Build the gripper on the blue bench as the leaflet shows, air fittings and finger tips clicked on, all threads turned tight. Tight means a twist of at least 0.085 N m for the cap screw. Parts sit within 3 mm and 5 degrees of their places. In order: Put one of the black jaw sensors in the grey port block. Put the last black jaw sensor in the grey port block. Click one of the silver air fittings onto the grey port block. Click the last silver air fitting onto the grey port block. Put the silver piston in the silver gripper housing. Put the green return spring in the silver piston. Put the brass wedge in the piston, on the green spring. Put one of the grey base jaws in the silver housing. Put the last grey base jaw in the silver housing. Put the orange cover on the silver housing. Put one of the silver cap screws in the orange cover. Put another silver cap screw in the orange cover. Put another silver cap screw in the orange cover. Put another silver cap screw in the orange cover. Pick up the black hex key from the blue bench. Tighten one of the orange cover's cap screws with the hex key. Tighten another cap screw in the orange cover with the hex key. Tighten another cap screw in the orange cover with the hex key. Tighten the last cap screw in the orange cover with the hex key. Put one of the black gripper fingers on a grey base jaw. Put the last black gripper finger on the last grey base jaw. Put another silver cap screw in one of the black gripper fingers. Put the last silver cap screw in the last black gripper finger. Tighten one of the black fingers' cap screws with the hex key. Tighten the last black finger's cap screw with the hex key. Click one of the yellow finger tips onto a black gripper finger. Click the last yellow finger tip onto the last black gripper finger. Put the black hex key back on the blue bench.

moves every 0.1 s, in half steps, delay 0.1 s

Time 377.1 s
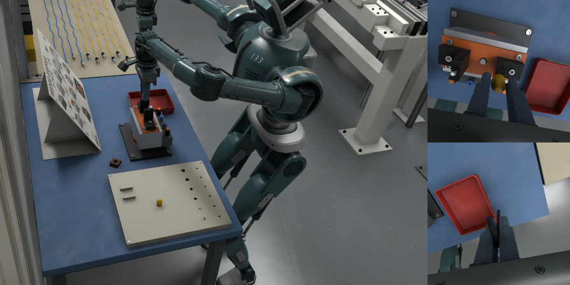C541 R460740660499600500479500598005e499708721 L470751592500600500467500594022e518691533

L499464498
L502456490500498500500
L506458477500494500500
L515482443500490500500
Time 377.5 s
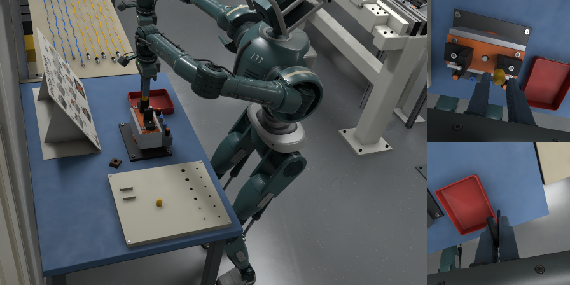C541 R460740660499600500479500598005e499708721 L471745591500600500466500594022e519689533

L524508411500486500507
L528528389500480500500e545506407
L528538384500480500500e552510408
L530542383499480498500e556518413
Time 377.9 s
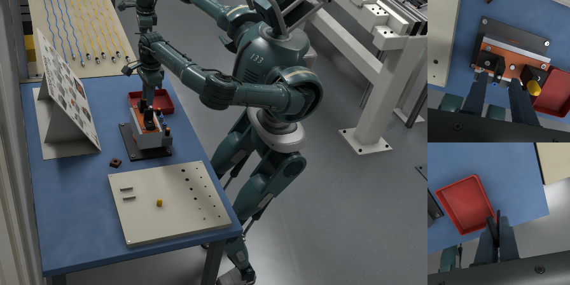C541 R460740660499600500479500598005e499708721 L475745573499600500456500590029e526688517

L532546382499480498500e561524417
L530548383500480500500e564524424
L530550383500480500500e566526432
L529550386499480498500e565528442
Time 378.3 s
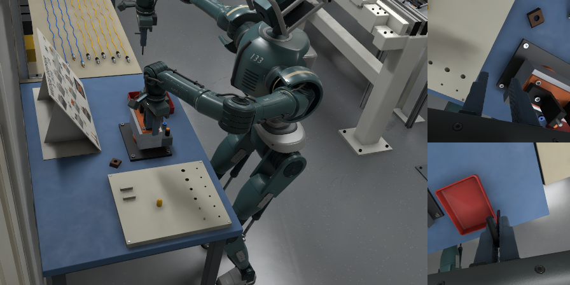C541 R460740660499600500479500598005e499708721 L482755548499600500443499582029e539693499

L529550386499480498500e566530448
L527554387499480498500e563530456
L527558391500480500500e560526464
L525562404500484500500
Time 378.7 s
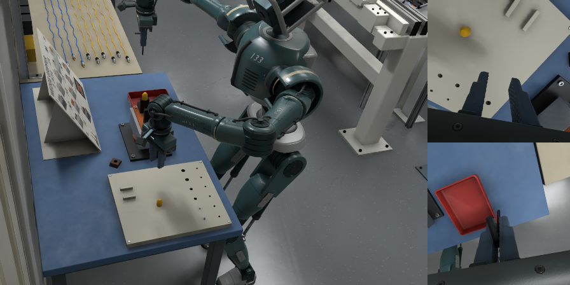C541 R460740660499600500479500598005e499708721 L488767522500600500431500572029e554699487

L520560425500488500500
L511552456500492500500
L505536484
L501518497
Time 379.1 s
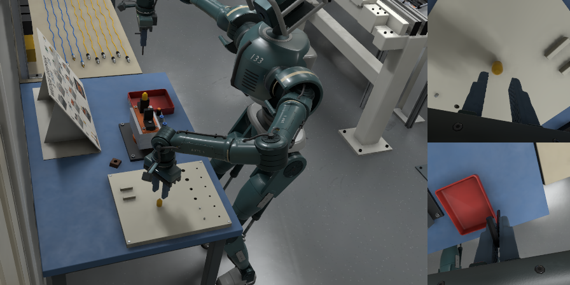C541 R460740660499600500479500598005e499708721 L492780506500600501424499565029e562705483

L500506500
hold
hold
L500508500
L500516500
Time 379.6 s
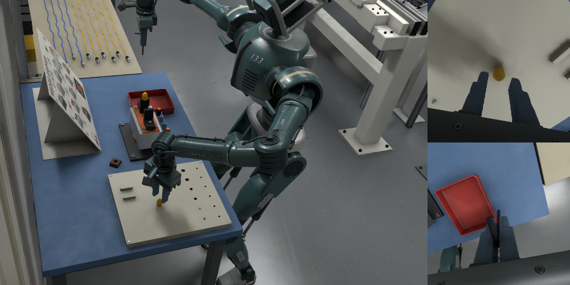C541 R460740660499600500479500598005e499708721 L492782505500600501424499565029e562706483

L500526500499500498500
L500530500
L500524500
L500512500500498500471
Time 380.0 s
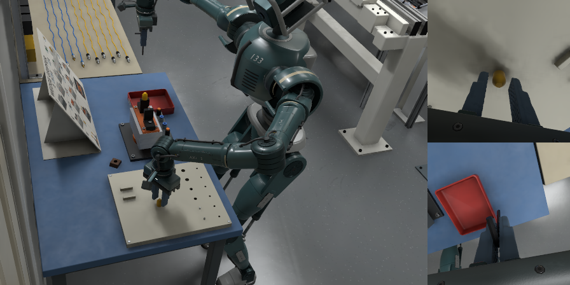C541 R460740660499600500479500598005e499708721 L492787505501600500424500565029e560709483

L500504500
hold
hold
hold
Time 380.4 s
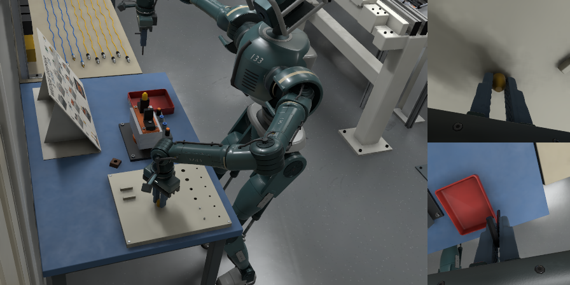C541 R460740660499600500479500598005e499708721 L492789505501600500423500564017e560709483

hold
L500476504500502500500
L497452513500504500500e504472500
L489432544500510500500
L480420580500516500500
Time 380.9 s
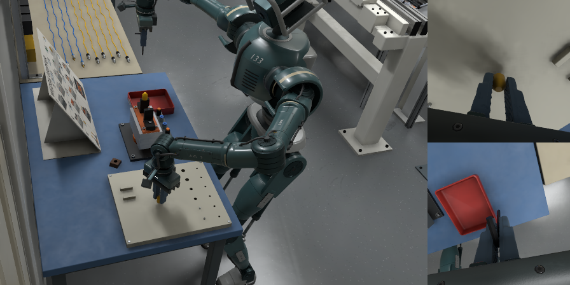C541 R460740660499600500479500598005e499708721 L492783507500600500424500565017e560706483

L474420603500520500500
L475426612500522500500
L474432615500524500500e437464544
L472434616502524499500e432458555
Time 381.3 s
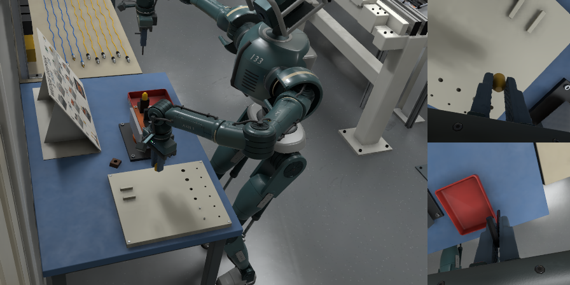C541 R460740660499600500479500598005e499708721 L487766527500600500434500576017e551699489

L471434618502526499500
L471438618500526500500
L471440618500524500500
L472446616501524502500
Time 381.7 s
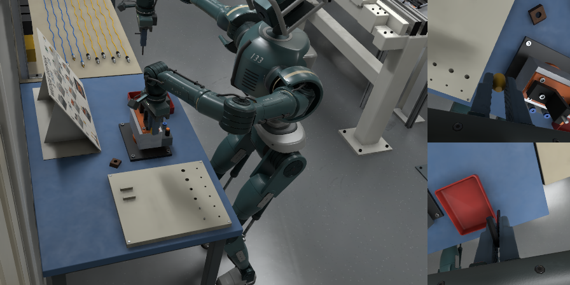C541 R460740660499600500479500598005e499708721 L481752553501600500450501587017e536691503

L478466601501520502500e454482573
L482488579500516500500e465488563
L488510547500510500500
L496524518
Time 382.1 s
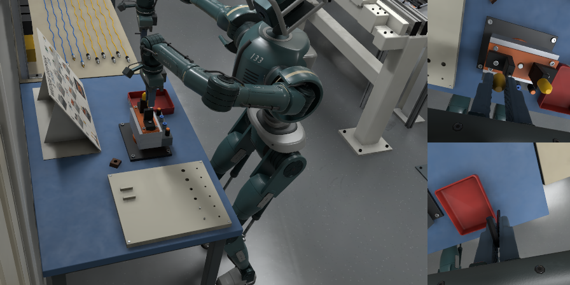C541 R460740660499600500479500598005e499708721 L476744575501600499465501593017e525687519

L499520503
hold
hold
hold
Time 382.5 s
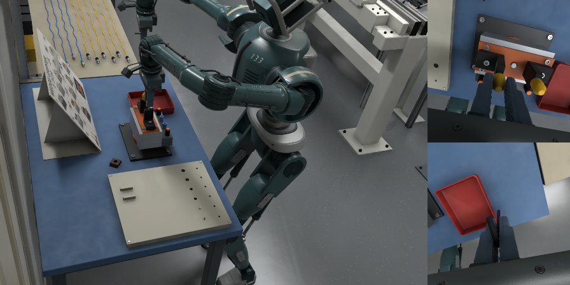C541 R460740660499600500479500598005e499708721 L475747578501600500466501594017e524689521

L500502500
L500504500
L501508502
L501508502
L502508499
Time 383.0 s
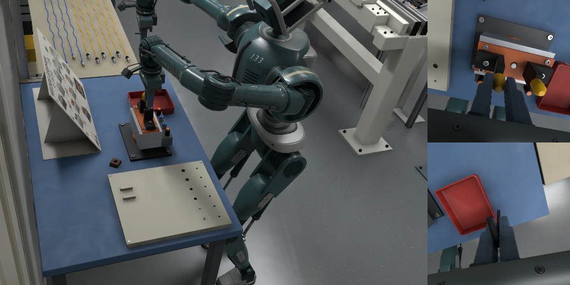C541 R460740660499600500479500598005e499708721 L475748578501600500466500594017e524689521

L502506499
hold
hold
L500512500
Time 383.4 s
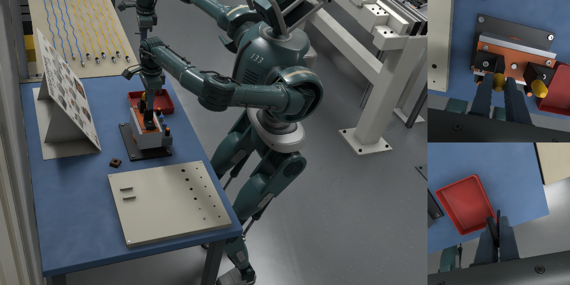C541 R460740660499600500479500598005e499708721 L476749578500600500466500594017e524690520

L500518500
L500520500
L500522500
L500522500
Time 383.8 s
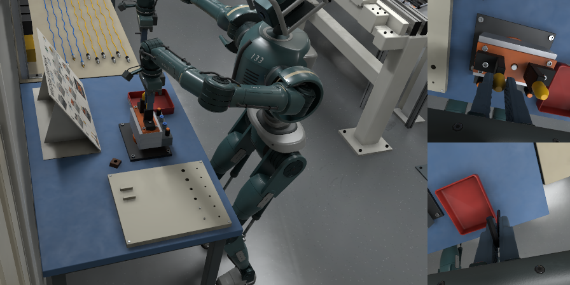C541 R460740660499600500479500598005e499708721 L476751578500600500466500594017e523690520

L500518500
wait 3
L500508500
L500500500
L500498500
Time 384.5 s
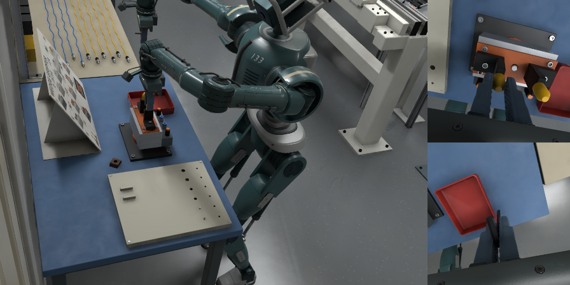C541 R460740660499600500479500598005e499708721 L476751578500600500466500594017e523691520

hold
hold
hold
L500500500
L500502500500502500510
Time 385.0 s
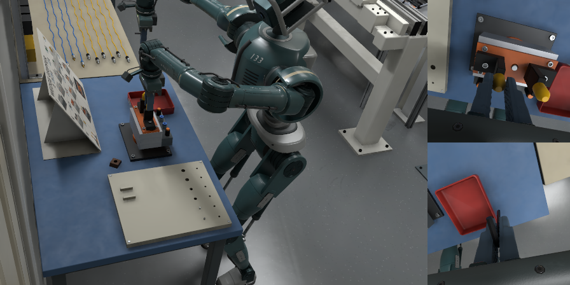C541 R460740660499600500479500598005e499708721 L476751578501600500466500594017e523691520

L500502500500502500505
hold
hold
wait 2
R502484495499498498500 L500482500
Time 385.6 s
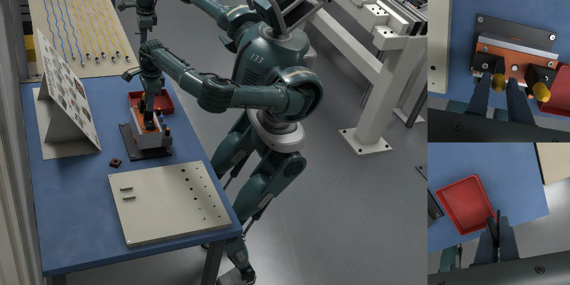C541 R460740660499600500479500598005e499708721 L476751578501600500467500594022e523691520

R510468484493494495500 L503466501503502501500
R528466450482484487500 L508462507509512509500
R545474414470474477500 L517468516518526518503e527488461
R557482388459466472500 L527476522525542530500
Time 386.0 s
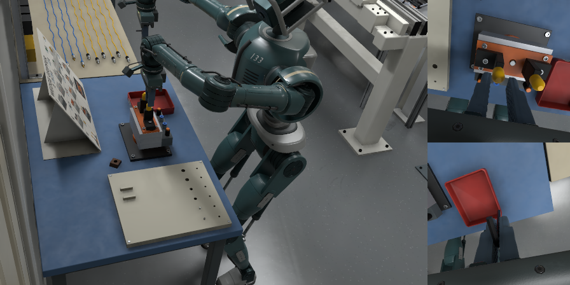C541 R463735655504600493473508596005e497707719 L476746579498600503470497595022e525689519

R563490378451464471500e474506471 L535482529529552539500
R566494374448464473500 L537486533527554544500
R564498375445466477500 L537488533526554550500
R556508390450472481500 L537488533523550553500
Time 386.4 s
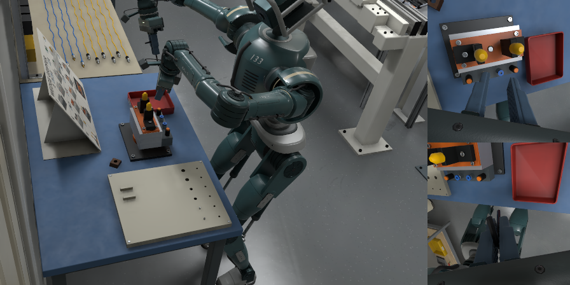C541 R476732629529589465455545577005e491709712 L483741585476593527510475596025e534692505

R546516411457478486500 L537486533518548556500
R526524446473488491500 L537486533515544560500e542532460
R510528479489496497500 L537488533513540561500
R502520495 L533490530510534558500
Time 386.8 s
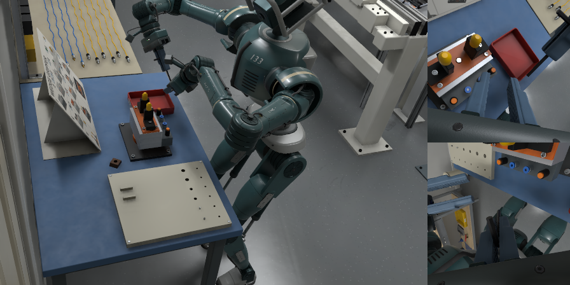C541 R486735610545572447450570552005e487716707 L491738592454572552555477580025e544700493

R499508498498500501500 L525492527506524551500
R498502501 L510498524505516536500
L498504521503508519500
L495506512
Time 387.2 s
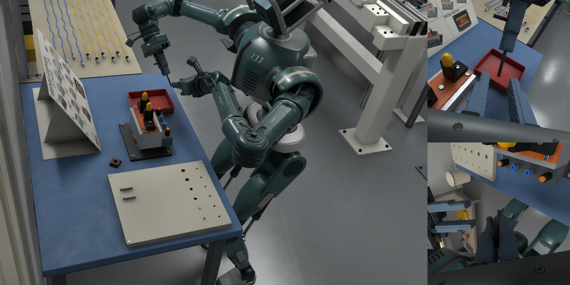C541 R486738609545571446450570550005e487717707 L497737598443549566575497566025e549710489

L497502504499500503500
hold
hold
L493506508502500499500
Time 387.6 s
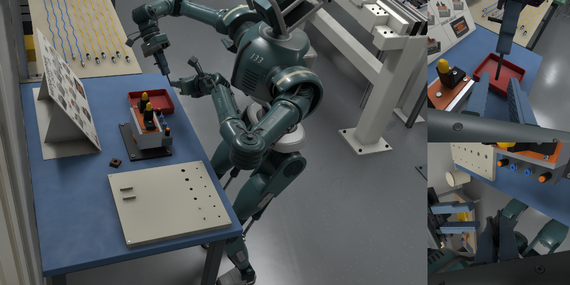C541 R486738609545571446450570550005e487717707 L497737600442547567576500566025e547712490

L484510517
L478516527
L472522533500498500500
L479518524
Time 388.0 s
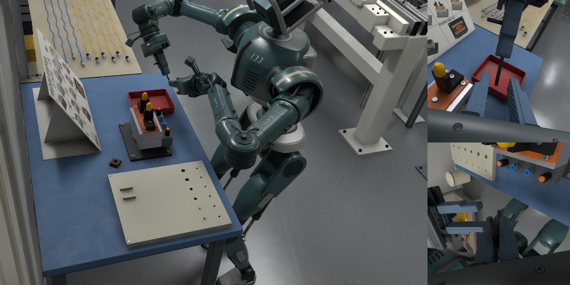C541 R486738609545571446450570550005e487717707 L493739603442546567576500565025e543715493

L490508512500500500475
L496504502
hold
L500500500
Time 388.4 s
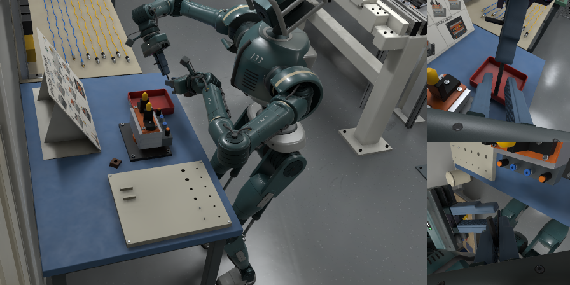C541 R486738609545571446450570550005e487717707 L490742607442546567575499566014e539717496

hold
hold
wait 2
R500500500500500500520
hold
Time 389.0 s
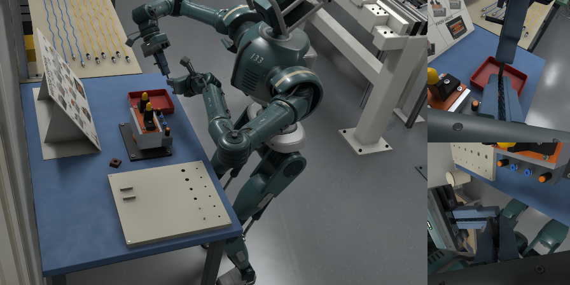C541 R486738609545571446450570550005e487717707 L490742607442547567575499566005e539717497

hold
hold
hold
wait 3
R493488508
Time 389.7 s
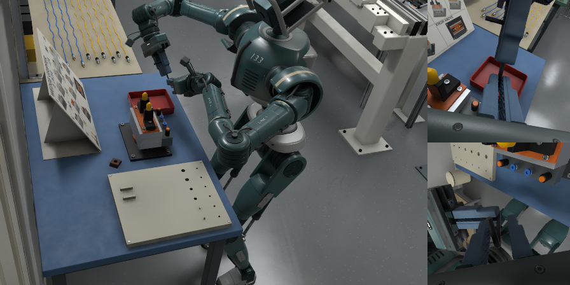C541 R486738609545571446450570550025e487717707 L490742607442546567575499566005e539717496

R485476519
R480468526
R479466529502498499500
R475462531
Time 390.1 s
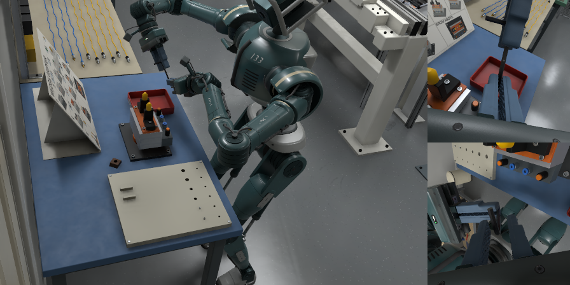C541 R483734613545571446450570550025e488716708 L490742607442546567575499566005e539717496

R473466534504500503500
R468486555514502511500
R461512577528504519500 L500496500
R455536593538506530500 L498476501
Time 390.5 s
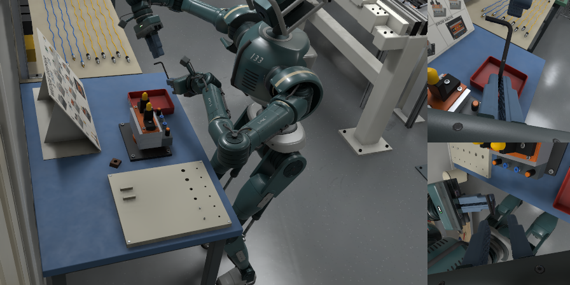C541 R477727622543575450448566554025e489713710 L490742607442546567575499566005e539717496

R454554603545506535500e528484533 L495458494499498498500e498452496
R454562607548508536500 L478456475495496491500e508430494
R457562603546508537500 L459464451490494485500
R460566593542508534500 L438490424485492479500
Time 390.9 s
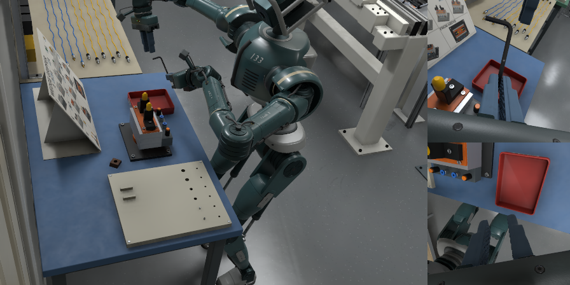C541 R467738644520595475439532572025e495710717 L488735604442549565574498567005e540708496

R469564575534506527500 L424518404481488472500
R480552544520502517500 L416536397480484470500
R493536517508500507500 L418544398478484471500
R499518503 L421552399478484471500
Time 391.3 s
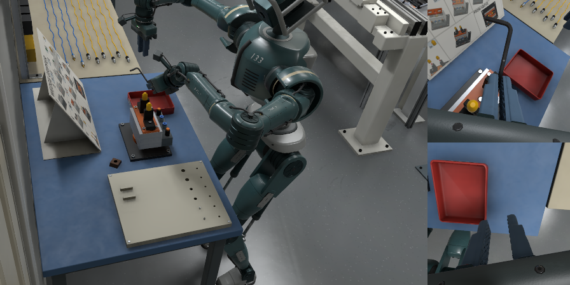C541 R460751660500600499439501579025e500711722 L472737585448568553567494574005e543698494

R500506500 L422554401479484473500
L425558403478484475500e465508529
L426564405476484476500e456506541
L428574409477484478500e450516548
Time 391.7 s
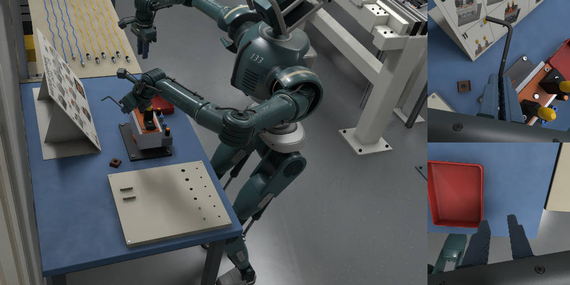C541 R460753660499600500439500579025e501712722 L455749563460585535557493582005e537700499

L435584417478484480500
L448600430483488484500
L460614449486490489500
L477616469490494494500
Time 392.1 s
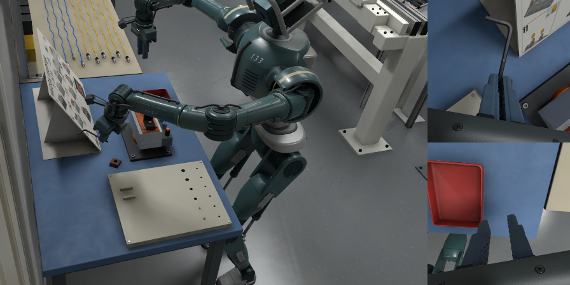C541 R460753660499600500439500579025e501712722 L441767545472594519547497588005e527707509

L489608488e485554528
Re502496499 L496582497498498501500e491540518
L498550501e497526511
L500522500e498510505
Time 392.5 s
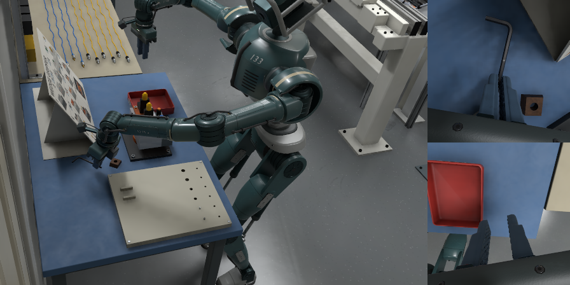C541 R460753660499600500439500579025e501712722 L438790541474596514544499590005e523719516

hold
hold
hold
L501506502
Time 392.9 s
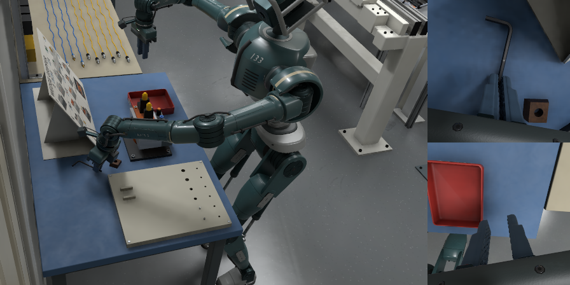C541 R460753660499600500439500579025e501711722 L438793541474596514544499590005e523720517

L501510502
L500512500
L500508500
hold
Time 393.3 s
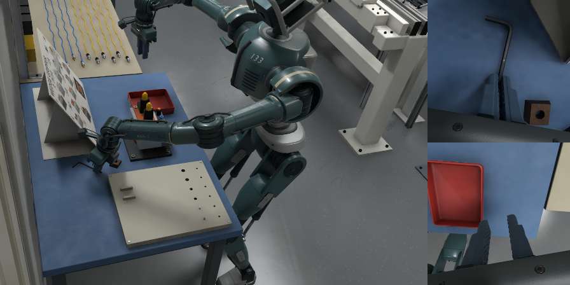C541 R460753660499600500439500579025e501711722 L438794541474596514544499590004e523721517

hold
L500504500500500500511
hold
hold
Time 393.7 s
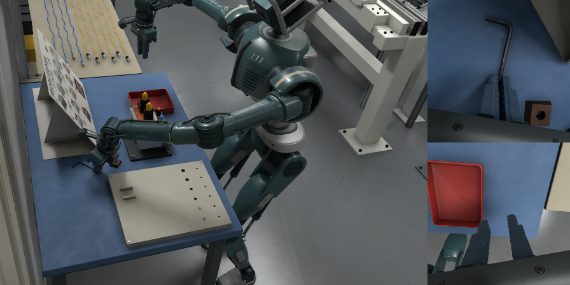C541 R460753660499600500439500579025e501711722 L438794541474595514544499590008e523721517

hold
hold
hold
L504486495499502498500
L512462494496502497525
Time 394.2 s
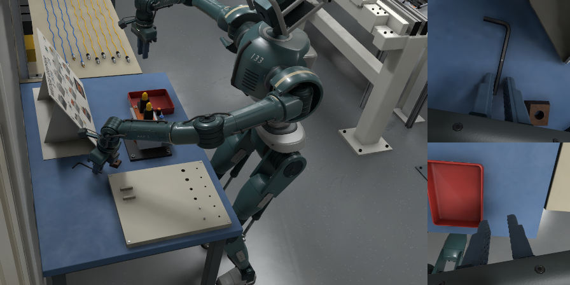C541 R460753660499600500439500579025e501711722 L438794541474596514544499590015e523721517

L528426501493506490500
L541400510488514481500
L548390516486518478500e499428498
Re500504500 L549396517485518476500e495426512
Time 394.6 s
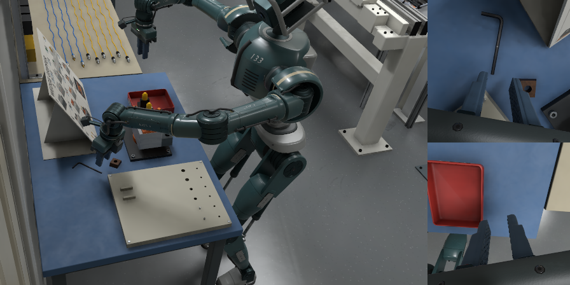C541 R460753660499600500439500579025e501711722 L444780541482598509549501587035e524712513

L544416516488516477500e495444516
L533444512490512480500
L520478508494508488500
L509504504
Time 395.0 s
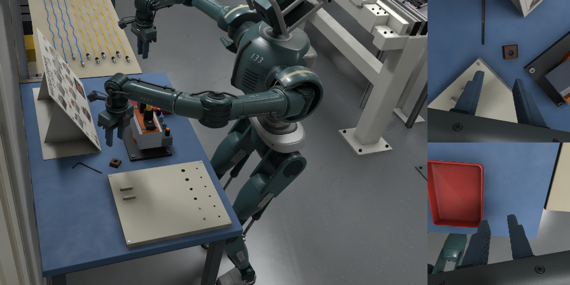C541 R460753660499600500439500579025e501711722 L453762544498600501559500581040e524700516

L503512501
hold
L500500500
hold
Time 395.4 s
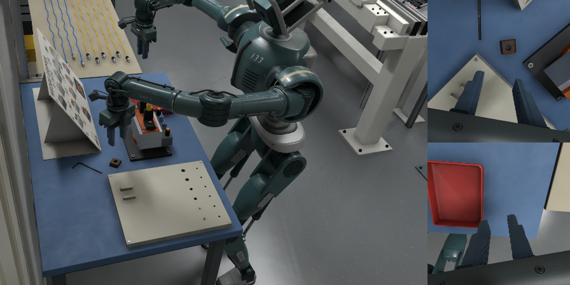C541 R460753660499600500439500579025e501711722 L454763545500600500560500580040e523700516

hold
hold
hold
hold
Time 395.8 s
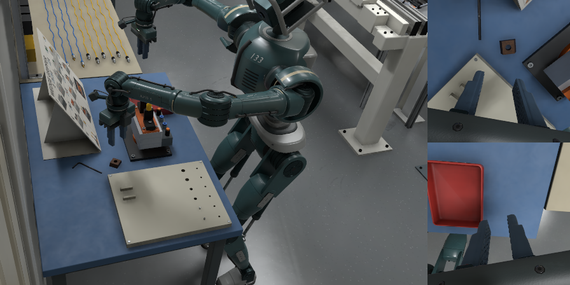C541 R460753660499600500439500579025e501711722 L454763545500600500560500580040e523700516

hold
hold
hold
hold
